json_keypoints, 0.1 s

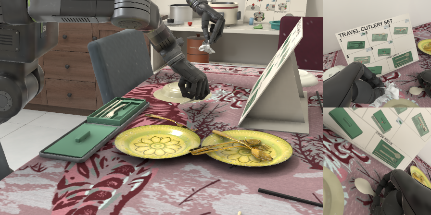R 540 6 777, 0 0 -100, 92 -40 0, 0, tips 18 36 106, 19 55 108, 6 44 65, -10 42 58, -22 41 52. L 601 184 939, -13 -41 -90, -95 30 0, 0, tips 19 -41 125, 25 -52 126, 6 -43 124, -11 -43 56, -22 -42 51. Base. Camera 479 -1302 1197, -3 95 -32, 100 3 -1
{"right": {"points": [539.8, 5.6, 897.3, 531.2, 9.5, 777.2, 549.6, 1.5, 777.3], "thumb": [17.9, 35.7, 106.2], "index": [19.3, 54.9, 107.8], "middle": [6.4, 44.4, 64.7], "ring": [-10.0, 41.9, 57.7], "little": [-21.7, 40.7, 52.0]}, "left": {"points": [616.2, 233.1, 1046.8, 591.2, 186.7, 938.5, 610.2, 180.7, 938.5], "thumb": [19.0, -40.8, 125.0], "index": [25.1, -52.1, 126.3], "middle": [5.8, -42.9, 123.8], "ring": [-10.5, -42.8, 56.3], "little": [-21.7, -41.9, 51.2]}, "base": [0.0, 0.0, 0.000]}

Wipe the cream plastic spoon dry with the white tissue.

{"right": {"points": [520.1, -3.1, 901.2, 510.6, -0.6, 781.2, 530.5, -5.8, 781.3], "thumb": [18.2, 39.4, 104.5], "index": [19.8, 51.4, 105.9], "middle": [6.4, 44.5, 64.7], "ring": [-10.5, 41.4, 58.4], "little": [-21.1, 39.9, 52.5]}, "left": {"points": [616.1, 232.8, 1046.9, 591.1, 186.4, 938.6, 610.1, 180.4, 938.7], "thumb": [16.2, -51.4, 122.0], "index": [22.1, -43.3, 123.4], "middle": [6.2, -42.3, 123.3], "ring": [-10.0, -43.3, 56.4], "little": [-21.9, -41.9, 51.5]}, "base": [0.0, -0.1, 0.000]}
